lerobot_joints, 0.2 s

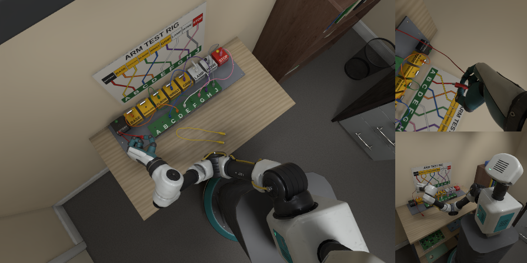R joints 25 20 120 -40 -99 -40, 402 -481 316, -24 -90 -36, 97 -22 -10, 1, tips 18 35 106, 19 57 107, 6 45 63, -10 43 56, -22 42 51. Torso joints 312. Base. Camera 265 -286 1096, -7 -18 -98, -95 31 1
{"j1.pos": 25.0, "j2.pos": 20.3, "j3.pos": 120.0, "j4.pos": -40.1, "j5.pos": -99.1, "j6.pos": -40.4, "grip.pos": 1, "thumb_x.pos": 17.8, "thumb_y.pos": 35.3, "thumb_z.pos": 106.0, "index_x.pos": 19.3, "index_y.pos": 57.2, "index_z.pos": 107.4, "middle_x.pos": 6.3, "middle_y.pos": 45.2, "middle_z.pos": 62.7, "ring_x.pos": -10.4, "ring_y.pos": 42.8, "ring_z.pos": 55.8, "little_x.pos": -22.0, "little_y.pos": 41.8, "little_z.pos": 50.5, "t1.pos": 312.3, "forward.pos": 0.0, "left.pos": 0.0, "turn_left.pos": 0.0}

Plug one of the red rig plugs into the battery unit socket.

{"j1.pos": 20.3, "j2.pos": 28.0, "j3.pos": 111.6, "j4.pos": -30.7, "j5.pos": -88.7, "j6.pos": -26.8, "grip.pos": 0, "thumb_x.pos": 18.8, "thumb_y.pos": 46.2, "thumb_z.pos": 100.2, "index_x.pos": 20.9, "index_y.pos": 48.1, "index_z.pos": 102.4, "middle_x.pos": 6.3, "middle_y.pos": 44.4, "middle_z.pos": 62.4, "ring_x.pos": -10.6, "ring_y.pos": 43.1, "ring_z.pos": 55.7, "little_x.pos": -21.3, "little_y.pos": 40.9, "little_z.pos": 51.2, "t1.pos": 312.4, "forward.pos": 0.0, "left.pos": -0.1, "turn_left.pos": 0.0}
